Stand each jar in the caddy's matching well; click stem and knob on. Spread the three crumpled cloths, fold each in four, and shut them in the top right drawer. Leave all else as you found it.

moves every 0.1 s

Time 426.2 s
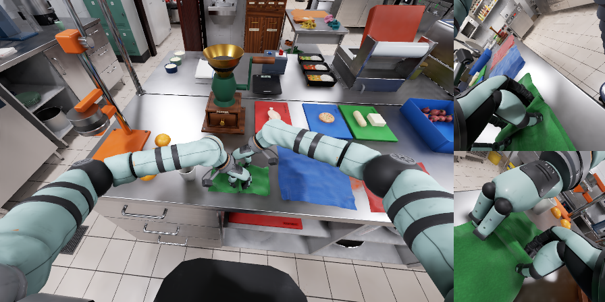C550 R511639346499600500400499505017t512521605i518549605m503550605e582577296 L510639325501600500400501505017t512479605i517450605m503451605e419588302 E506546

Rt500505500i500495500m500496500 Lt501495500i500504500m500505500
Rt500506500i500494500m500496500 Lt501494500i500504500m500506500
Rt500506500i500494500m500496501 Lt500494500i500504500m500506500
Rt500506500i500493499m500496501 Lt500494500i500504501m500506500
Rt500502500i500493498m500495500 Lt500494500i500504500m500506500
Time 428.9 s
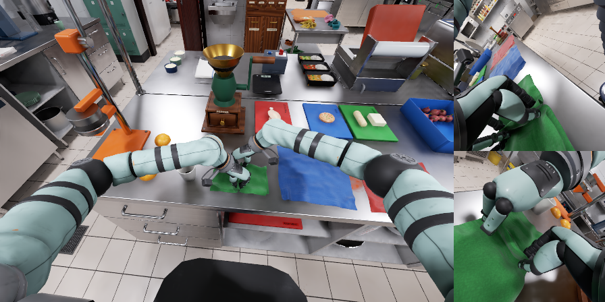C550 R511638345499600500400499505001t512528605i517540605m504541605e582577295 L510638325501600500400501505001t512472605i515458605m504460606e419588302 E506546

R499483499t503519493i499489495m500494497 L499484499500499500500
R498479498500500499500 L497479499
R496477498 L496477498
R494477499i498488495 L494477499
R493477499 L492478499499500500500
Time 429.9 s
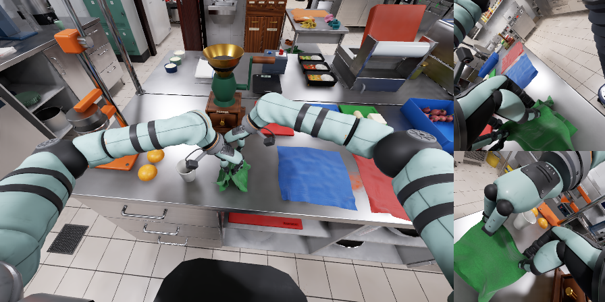C550 R503615345500600500400500505000t511528605i516540604m502541605e582564299 L502616325501600500400501504000t511472605i514458605m504460606e410575304 E506546

R491478499 L491478500
R492481500 L492481499
R493483500e493488504 L493484499
R495488499 L495488500
R498492499 L497492499
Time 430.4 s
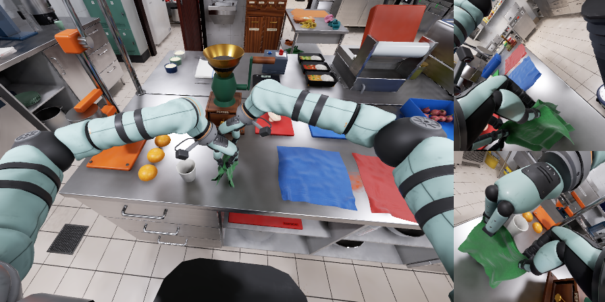C550 R500608346500600500400500505000t511528605i516540604m502541605e579558301 L498608325501600500400501504000t511472605i514458605m504460606e407569305 E506546

hold
hold
hold
hold
hold
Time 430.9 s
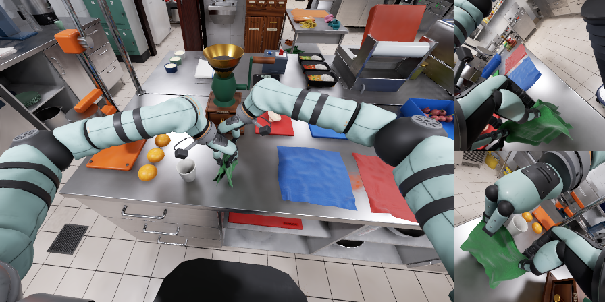C550 R499607346500600500400500505000t511528605i516539604m502541605e579558301 L498607325501600499400501504000t511472605i514458605m504460606e406568304 E506546

L500498498
hold
hold
hold
hold
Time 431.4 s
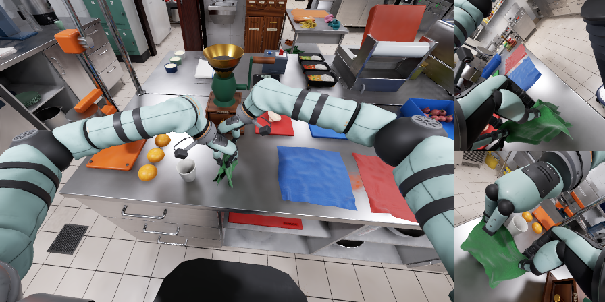C550 R499607346500600500400500505000t511528605i516539604m502541605e579558301 L498607325501600499400501504000t511472605i514458605m504460606e406568304 E506546

hold
hold
hold
hold
hold
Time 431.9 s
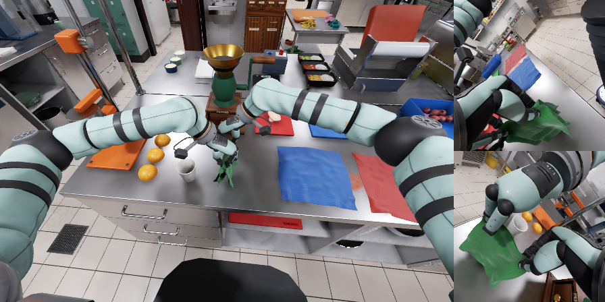C550 R499607346500600500400500505000t511528605i516539604m502541605e579558301 L498607325501600499400501504000t511472605i514458605m504460606e406568304 E506546

hold
hold
hold
hold
hold
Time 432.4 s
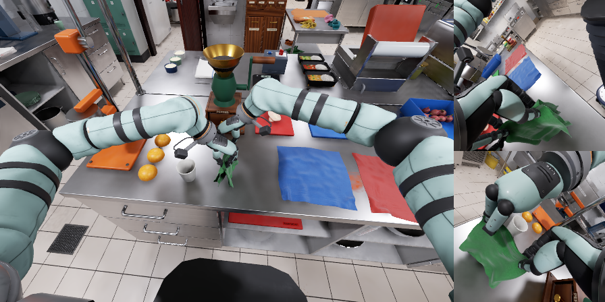C550 R499607346500600500400500505000t511528605i516539604m502541605e579558301 L498607325501600499400501504000t511472605i514458605m504460606e406568304 E506546

hold
hold
hold
hold
hold
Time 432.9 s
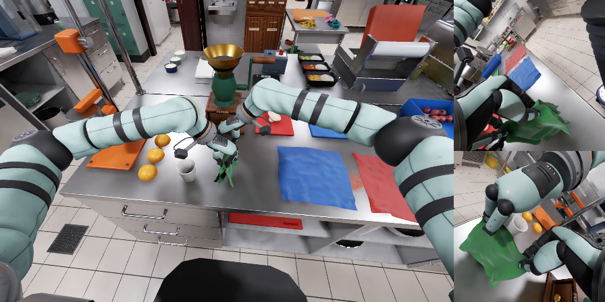C550 R499607346500600500400500505000t511528605i516539604m502541605e579558301 L498607325501600499400501504000t511472605i514458605m504460606e406568304 E506546

hold
R502499499501500501500 L501499499500500502500
R502499499501500503500 L501499499500500504500
R502499499500500506500 L502500499501500506500
R503500498500499508500 L503500498501500508500
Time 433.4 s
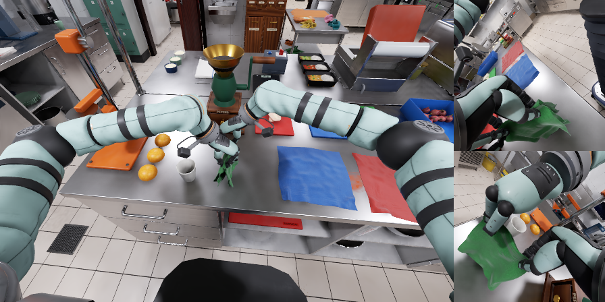C550 R500607346495600500400495505000t511528605i516540604m502541605e581560300 L498607325495600500400495504000t511472605i514458605m504460606e408566306 E506546

R504501498501499510500 L504501498501500510500
R504501499501500512500 L504501499501500512500
R505502499501500512500 L505501499501500513500
R505502499501500512500 L505500498501500512500
R504502498501500512500 L504501498501500512500
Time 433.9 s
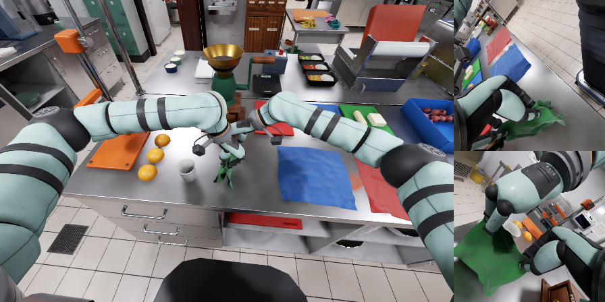C550 R501609346472596502404472504000t511528605i516540604m502541605e587570296 L500609325472596501404472504000t511472605i514459605m504460606e418559311 E506546

R503502498501500512500 L503501498501500512500
R503502498500500513500 L503501498501500513500
R503502499500500512500 L503501498501500512500
R503502499501500511500 L504501498500500511500
R502501498501500510500 L503501499500500510500
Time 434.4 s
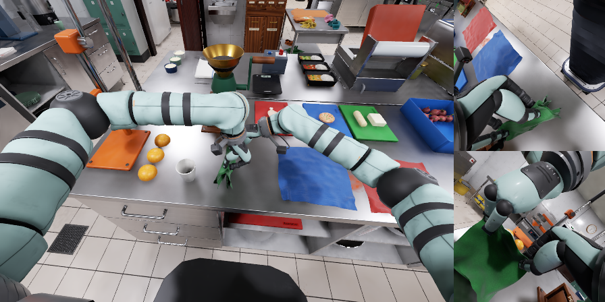C550 R502610345452588503413452504000t511528605i516539604m502541605e589581290 L501610325451587502413451504000t511472605i514459605m504460606e429553315 E506546

R501500498500500507500 L501500499501500507500
R501500499500500504500 L500499499501500504500
hold
hold
L500499498
hold
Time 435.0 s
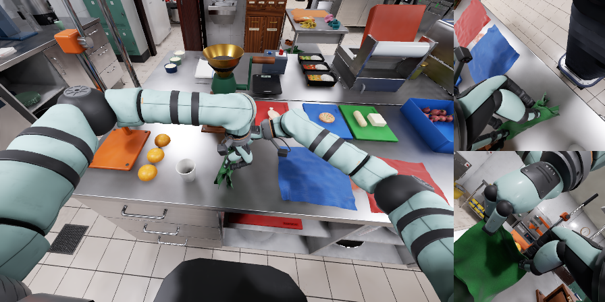C550 R503610345447585503415447504000t511528605i516539604m502541605e589585288 L501610325447585503416447504000t511472605i514459605m504460606e434551315 E506546

hold
hold
R499498499
hold
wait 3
R501500498 L501499499
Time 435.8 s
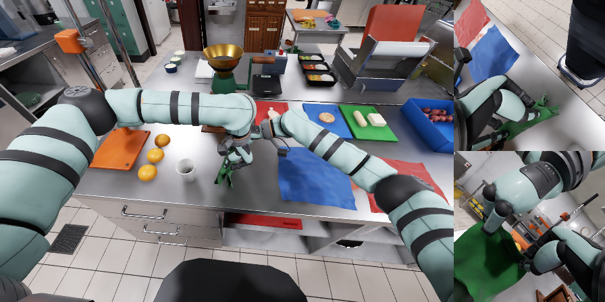C550 R502610345447585503415447504000t511528605i516539604m502541605e589585288 L501610325447585503416447504000t511472605i514459605m504460606e434551315 E506546

R503501498 L503501499
R506503499 L506503499
R509505499 L509505498
R512506498 L512506498
R514507498 L514507498
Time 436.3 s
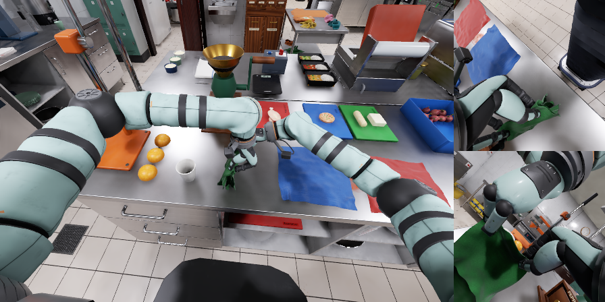C550 R506613345447585503415447504000t511528605i516539604m502541605e591587286 L505613325447584503416446504000t511472605i514459605m504460606e438553316 E506546

R515508498 L514509498500500499500
R514509498 L514509498
R512510498 L513509498
R512510499e503502497 L512510498
R512510499 L511510499
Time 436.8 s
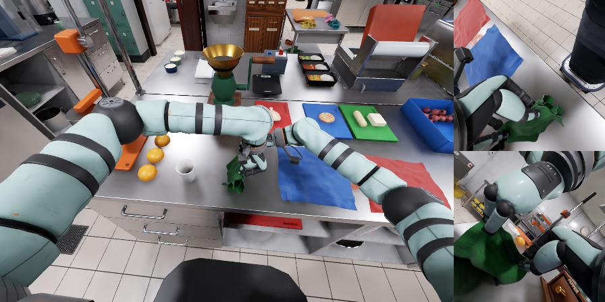C550 R513618345447585503415447504000t511528605i516539604m502541605e594589283 L512618324447585502415447504000t511472605i514459605m504460606e446558315 E506546

R512511498 L511510499
R512511498 L512511498
R511510499 L512511498
R511511499 L511511498
R511511498 L510511498
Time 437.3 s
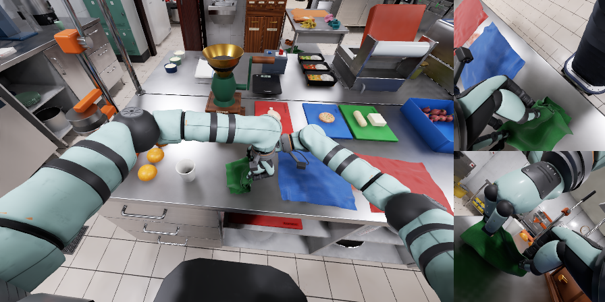C550 R521626345447585503415447504000t511528605i516539604m502541605e595591280 L520626324447585502415447504000t511472605i514459605m504460606e453562314 E506546

R511511498 L511511498
R511511499 L511511498
R511511499 L511511498
R511510498e496508496 L511510498
R511508498 L510508498
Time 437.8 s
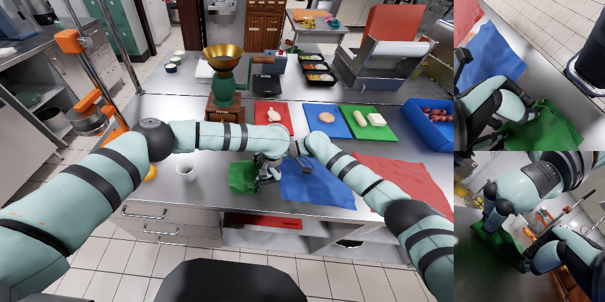C550 R527632344447585503415447504000t511528605i516539604m502541605e595595278 L526632324447585502415447504000t511472605i514459605m504460606e460567311 E506546

R509507498 L509506498
R506504499 L506504499
R503501499 L504502499
R501500499
hold
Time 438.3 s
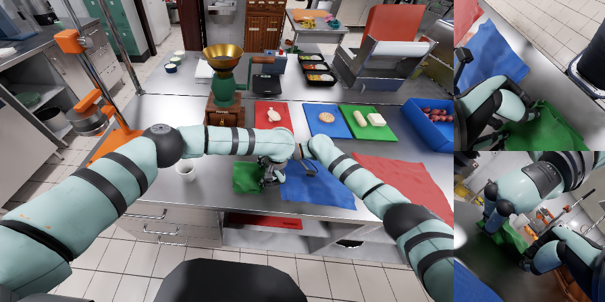C550 R531635344447585503415447504000t511528605i516539604m502541605e595596277 L530635324447585502415447504000t511472605i514459605m504460606e464569309 E506546

hold
R499498499
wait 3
L498498499
hold
L498499499
hold
hold
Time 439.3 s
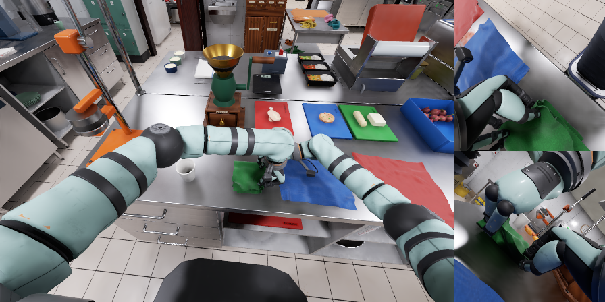C550 R531635344447585503415447504000t511528605i516539604m502541605e595596277 L530635324447585503415447504000t511472605i514459605m504460606e464569309 E506546

hold
Rt503518494i500491496m501496497 Lt503482494i502509496m500505497
Rt502509497i501501499m501503499 Lt502491497i503500499m500496499
Rt502498499i502515502m501512500 Lt501502499i502489500m500487499
Rt502494500i502519502m501514500 Lt501506500i502486500m500485500
Rt501491501i502516500m501512500 Lt501509501i501486500m500486500
Rt500494501i501506499m500506500 Lt500506500i501492500m500493500
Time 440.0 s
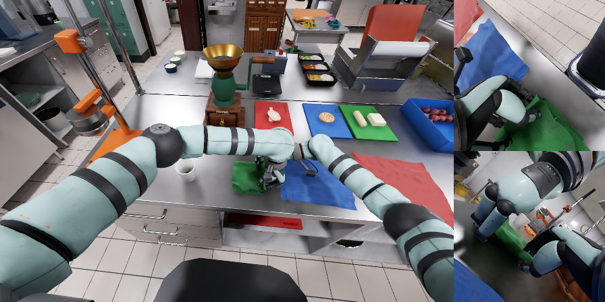C550 R531635344447585503415447504019t513524604i517556606m504555605e595596277 L530635324447585502415447504018t513476605i518446605m503445605e464569309 E506546

Rt500498500m500502500 Lt500502500i500497500m500498500
Ri500499500
Li500501500
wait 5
R500494499500500498500t500494500i500506500m500506500 L499494499500500498500t500506500i500494500m500494500
R501489499500500496500t500488500i500511500m500511500 L500489498500500496500t500511500i500488500m500489500
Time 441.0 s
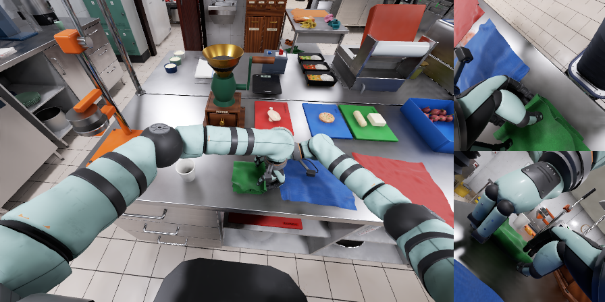C550 R531635344447585503415447504023t513522604i518557605m504557605e595595277 L530635324447585502415447504022t513478605i518443605m503443605e463569310 E506546

R502482500499500492500i500511500m500511500 L500483498500500493500t500511500m500489500
R502476500499501489500 L500477498499499489500
R502476499498505488500 L494475500500495488500
R501479499498510488500 L487477502501491488500
R500484498498513491500 L482482502502488489500
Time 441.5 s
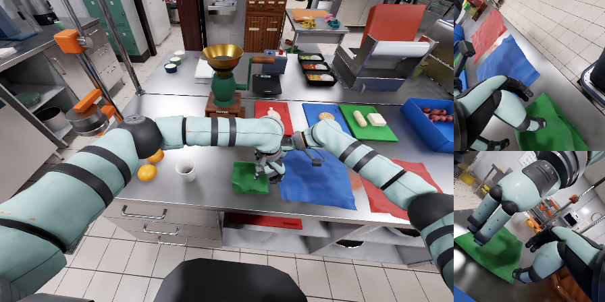C550 R533625344466594504407466512046t513510604i518569605m504569605e603585278 L528624324465594500406465497046t513490605i518432605m503431605e450566313 E506546

R499488498497515493500 L479486503502486491500
R499490498497516494500 L478487503502486493500
R498490498497516494500 L478487503502486493500
R498490498498515494500 L478488503502486492500
R498490498498515494500 L477488503502486492500
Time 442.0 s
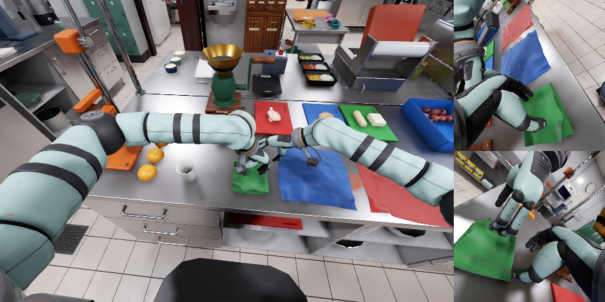C550 R534620344479598507411478541046t513510604i518569605m504569605e610576277 L518618326481598497406481471046t513490605i518432605m503431605e431564314 E506546

R498490497497516494500 L477488503502486493500
R499491498497516494500 L478488503502485493500
R499491498497515494500e499483507 L478489503502485493500
R498492498497516494500 L478490505503486493500
R497495498498517496500 L478491507502485494500
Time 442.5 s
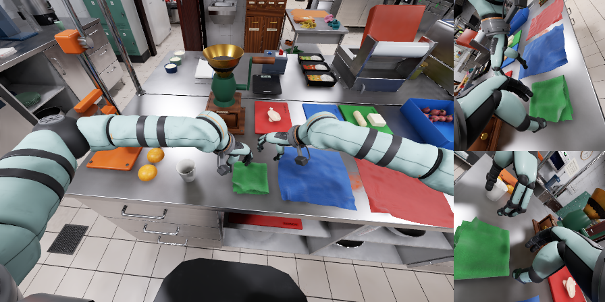C550 R534616344493600506426491566046t513510604i518569605m504569605e611566280 L506612328495600499416496446046t513490605i518432605m503431605e415564310 E506546

R497498498498517498500 L478493509501484496500
R498499498498517499500 L478496511501484498500
R498499498498517499500 L479498513501484499500
R497499497498517499500 L480499515501484500500
R496499498498517499500 L480499515500483500500
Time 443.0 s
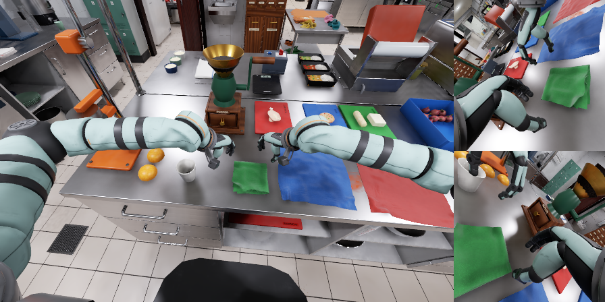C550 R533616343497600504448495585046t513510604i518569605m504569605e609567282 L496611335500600500434500425046t513490605i518432605m503431605e406563306 E506546

R497499498499517500500 L479500515500483500500
R497499498499517500500 L479500515500484501500
R497499498498517499500 L480500515500484501500
R497499498498517499500 L480500515500484500500
R498500498499515499500 L482500514501485500500
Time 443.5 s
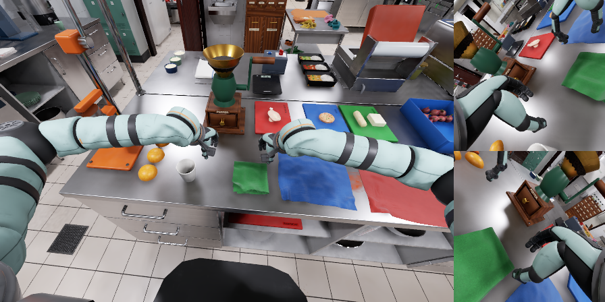C550 R531616342499600502477498597046t513510604i518569605m504569605e604569286 L485611343500600499461499408046t513490605i518432605m503431605e402562304 E506546

R498500498499513499500 L484499512501487501500
R499499498499509499500 L489499507500491501500
R499499498499506500500 L494499504500495500500
hold
hold
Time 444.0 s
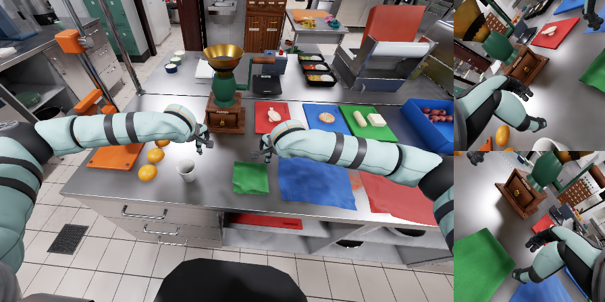C550 R531617342500600500496500600046t513510604i518569605m504569605e601570288 L478612349500600500478500403046t513490605i518432605m503431605e402561303 E506546

L500498499
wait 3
L501499498
hold
L501498499
hold
hold
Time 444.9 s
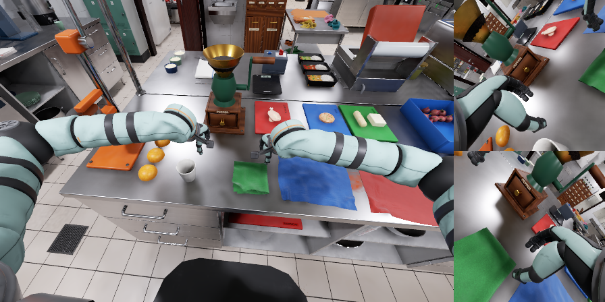C550 R531617342500600500496500600046t513510604i518569605m504569605e601570288 L479612349500600500478500403046t513490605i518432605m503431605e402561304 E506546

hold
B500497500
B500489500
B500478500
B501466500
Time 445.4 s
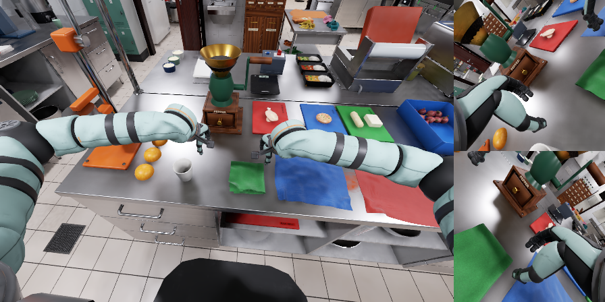C550 R532617342501600500496500600046t513510604i518569605m504569605e602570288 L480612349501600500478500403046t513490605i518432605m503431605e403561304 E506546

B501456500
B501448500
B501441500
B501437500
B501436500
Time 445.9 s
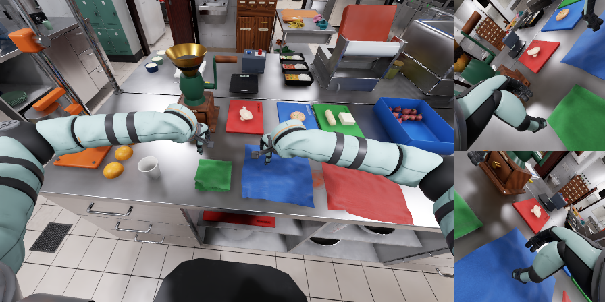C550 R531617342500600500496500600046t513510604i518569605m504569605e597570288 L479612349500600500478500403046t513490605i518432605m503431605e398561304 E506546

B501436500
B501438501
L500499499 B501443501
R499498499 B501451500
B500459499
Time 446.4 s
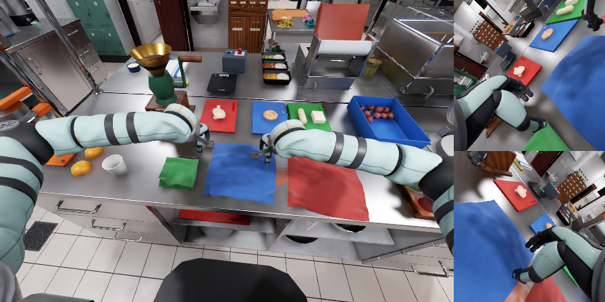C550 R530617342499600500496500600046t513510604i518569605m504569605e599570288 L478611349500600500478500403046t513490605i518432605m503431605e400561304 E506546

B500469500
B500481500
B500493500
R496498499500500499500
hold
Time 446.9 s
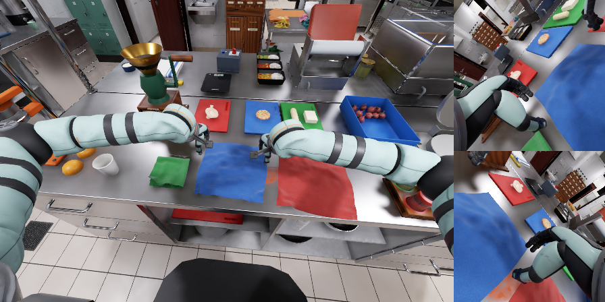C550 R530616342500600500496500600046t513510604i518569605m504569605e600570289 L478612349500600500478500403046t513490605i518432605m503431605e401561303 E506546

hold
R503499499
hold
hold
hold
